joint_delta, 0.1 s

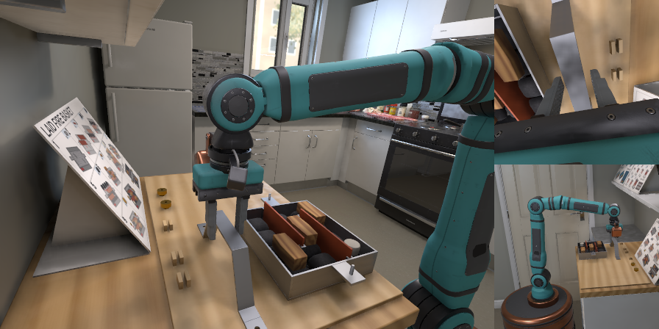R joints -2 0 101 0 79 80, 653 20 93, 0 0 -100, 98 22 0, 42. Camera 716 420 355, -22 -92 -32, -98 20 7

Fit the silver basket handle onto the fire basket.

R500500500500500499458
